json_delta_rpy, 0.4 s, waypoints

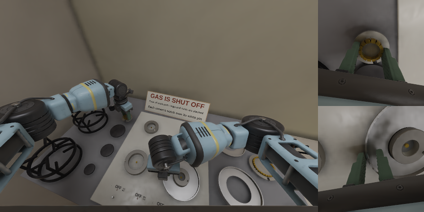R 306 -24 37, 1 -8 -100, -11 -99 8, 20. L 614 203 44, 0 0 -100, -64 -77 0, 40. Base. Head 0 44. Camera 168 1 553, 72 0 -69, 0 -100 0

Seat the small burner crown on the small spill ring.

{"right": {"position": {"x": 5.4, "y": -74.0, "z": 21.3}, "rotation": {"roll": 0.6, "pitch": -0.9, "yaw": -23.1}}, "left": {"position": {"x": -71.9, "y": -65.9, "z": 22.6}, "rotation": {"roll": 0.1, "pitch": 0.0, "yaw": 15.1}, "grip": 0.24}}
